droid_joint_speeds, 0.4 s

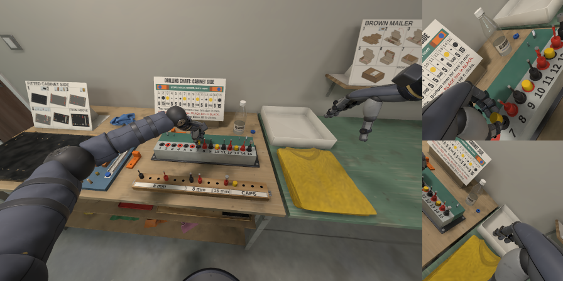R joints 1 113 13 108 108 -59 13, 480 -400 337, 0 0 -100, 98 17 0, 96, tips 15 -12 123, 21 106 124, 4 106 125, -13 107 122, -28 104 102. L joints 76 26 -78 81 60 -60 29, 657 59 116, 0 0 -100, -89 46 0, 13, tips 15 -33 124, 21 -61 125, 4 -61 125, -12 -55 122, -28 -57 109. Torso joints 662. Base. Camera 134 -1 581, 75 0 -66, -1 -100 0

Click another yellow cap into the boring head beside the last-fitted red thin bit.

[0.00, 0.00, 0.00, 0.00, 0.00, 0.00, 0.00, 0.00, 0.000, 0.000, 0.000, 0.000, 0.000, 0.000, 0.000, 0.000, 0.000, 0.000, 0.000, 0.000, 0.000, 0.000, 0.000, -0.03, -0.01, -0.01, -0.01, -0.03, 0.03, 0.00, 1.00, 0.000, 0.000, 0.000, 0.000, 0.000, 0.000, 0.000, 0.000, 0.000, 0.000, 0.000, 0.000, 0.000, 0.000, 0.000, 0.000, 0.000, 0.000, 0.000]
